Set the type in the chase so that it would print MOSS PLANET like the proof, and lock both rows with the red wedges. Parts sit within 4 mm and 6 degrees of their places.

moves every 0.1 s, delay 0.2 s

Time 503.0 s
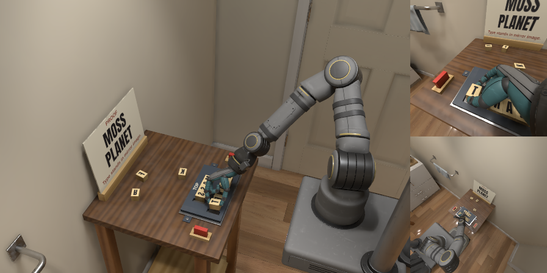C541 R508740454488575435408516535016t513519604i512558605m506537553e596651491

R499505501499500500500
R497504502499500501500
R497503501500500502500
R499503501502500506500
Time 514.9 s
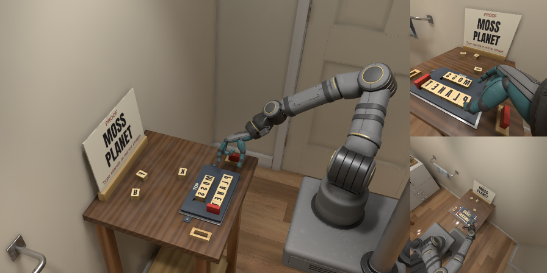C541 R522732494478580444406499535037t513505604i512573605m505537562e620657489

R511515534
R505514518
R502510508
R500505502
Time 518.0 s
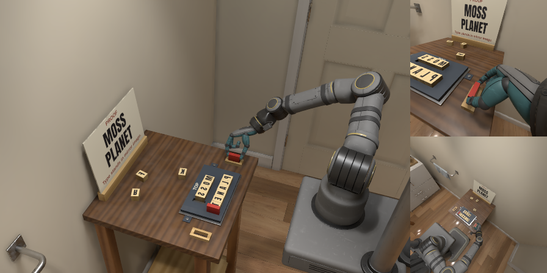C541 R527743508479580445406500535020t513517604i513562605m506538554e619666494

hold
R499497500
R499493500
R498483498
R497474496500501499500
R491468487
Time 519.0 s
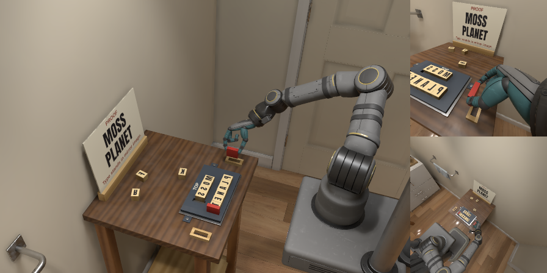C541 R523731502480581445407502536021t513517604i513562605m506538553e616654489

R463497441498500497500
R463499441498500497500
R463500442499500496500
R466500447499500496500
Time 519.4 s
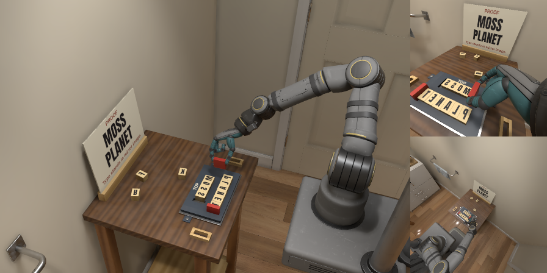C541 R509728482484580443407507536021t513517604i513562605m506538553e604647487

R471501455499500497500
R480505469
R488511482499500499500
R495518493
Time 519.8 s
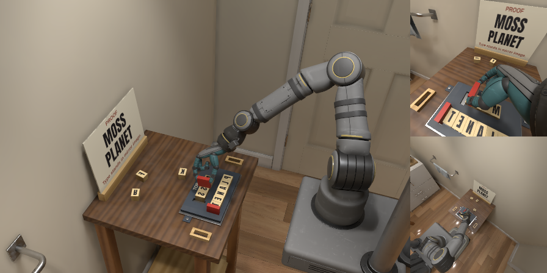C541 R497729462488580442407512535021t513517604i513562605m506538553e590643484

R498521498
R500518500
R500512501
hold
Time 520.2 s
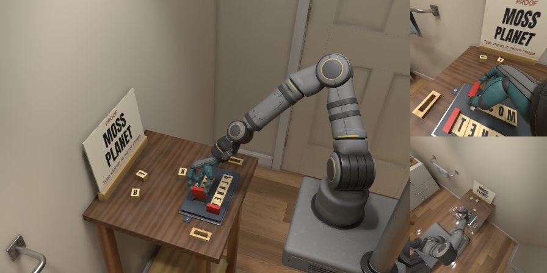C541 R495735460489580441407513535021t513517604i513562605m506538553e586647487

hold
hold
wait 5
R501500500
hold
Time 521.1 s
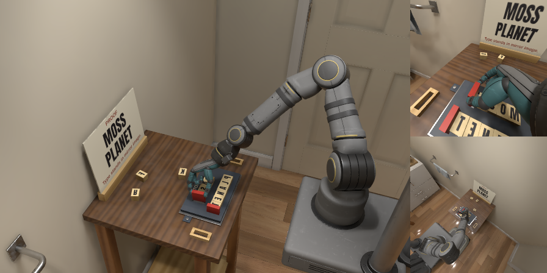C541 R495737460488580441407513535021t513517604i513562605m506538553e586648488

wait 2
R499500501
R500501502499499501500
R500503503498499502500
R501504503498499502500
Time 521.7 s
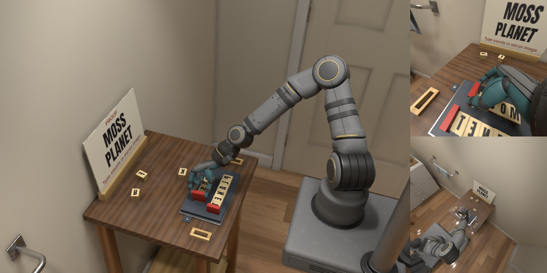C541 R496737461488580441407512535021t513517604i513562605m506538553e586648488

R500505502
R498504501
R496503501
R497501501500500501500
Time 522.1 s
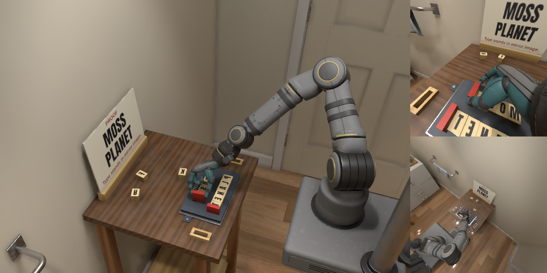C541 R496739461487579440407511534021t513517604i513562605m506538553e587651491

R499501501501500503500
R502501500503500507500
R503502499504500510500
R504503499503500509500
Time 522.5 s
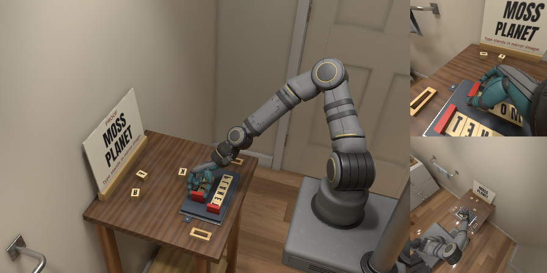C541 R495740462486579440406509534021t514517604i513562605m506538553e588653492

R503504499502500507500
hold
hold
hold
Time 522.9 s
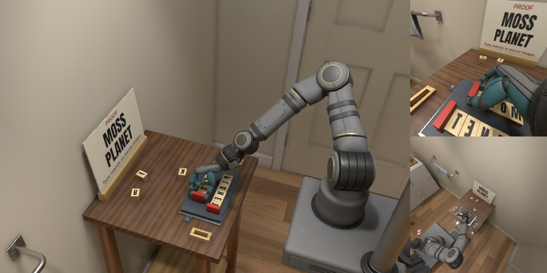C541 R496740461478579443406498534021t514517604i513562605m506538553e593659496

R500502500
R500503499501500499500
R499505499502500498500
R499507499
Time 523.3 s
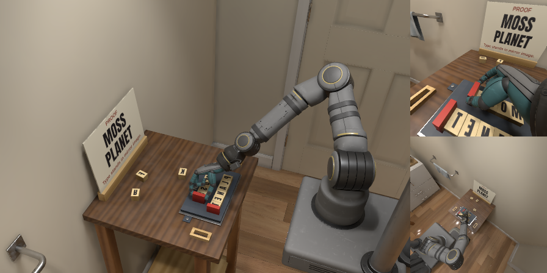C541 R496741461477579444406497534021t514517604i513562605m506538553e593659496

R500508499501500498500
R500509499
R500509499
Rt501540481
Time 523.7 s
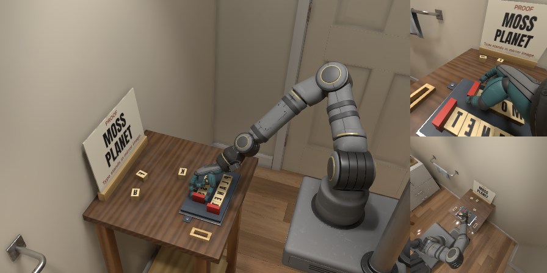C541 R496742461478581445406498534020t515517604i513562605m506538553e591658495

hold
Rt502540481
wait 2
R500505499t500522494i502477494
R500503499t499500500i500499500
Rt500499500i500501500
Rt499498500i500501500
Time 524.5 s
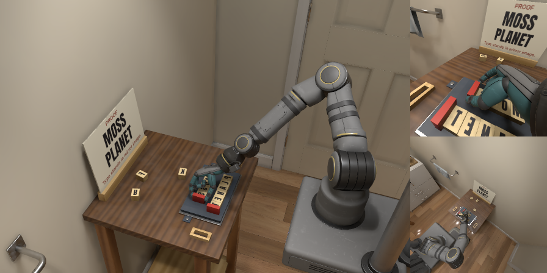C541 R496742461478581445406498534021t516517604i513563605m506538553e591658495

Rt500498500i500501500
R500500499t500498500i500502500
R499497499t499491500i500508500m500499503
R500493500t498487500i500516500m500498506
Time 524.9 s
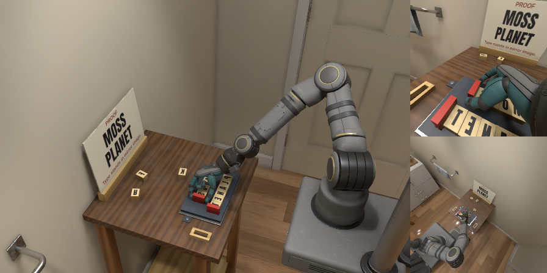C541 R496743461479581445406498534026t516514604i513566605m506538553e591659495

R501482503i500513500m500498506
R502470509t498493500i500505500m500499506
R506457519t499498500i500498500m500500504
R509449528t499500500
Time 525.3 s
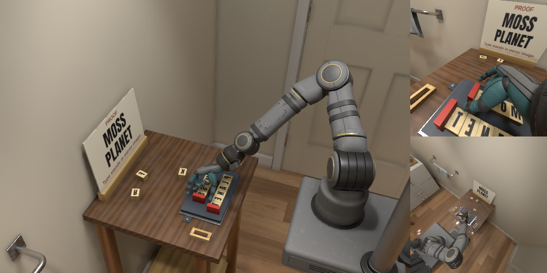C541 R497737462479581445406499534043t514502604i513580606m506536559e593654493

R511450532
R510458530
R507472520m500500501
R503484511
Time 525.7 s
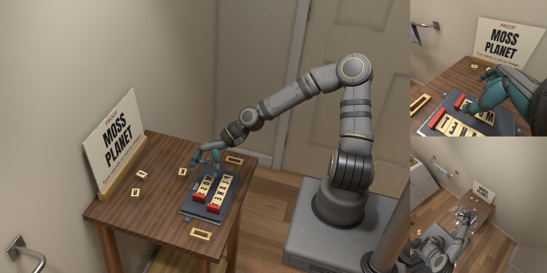C541 R500720472479581445406498534042t513502604i513577606m506536562e603645486

R501493504
hold
hold
hold
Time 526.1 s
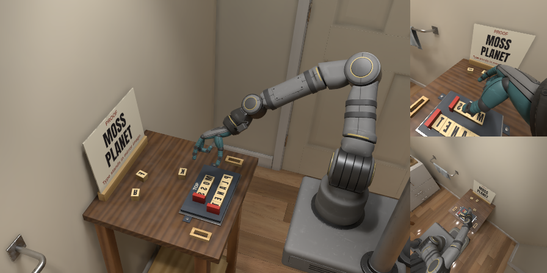C541 R502716475479581445406499534042t513502604i513577606m506536562e606644484

hold
hold
hold
hold
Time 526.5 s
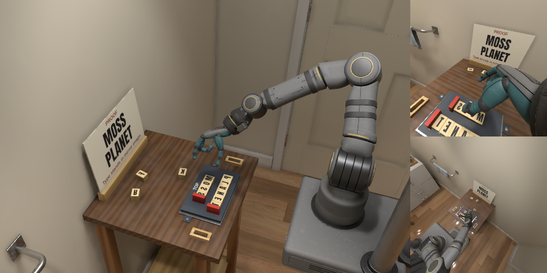C541 R501716475479581445406499534042t513502604i513577606m506536562e606644484

hold
hold
hold
hold
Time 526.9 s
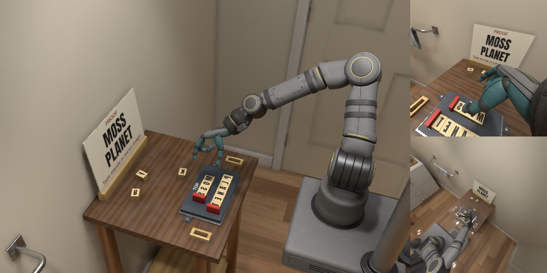C541 R501716475479581445406499534042t513502604i513577606m506536562e606644484

done
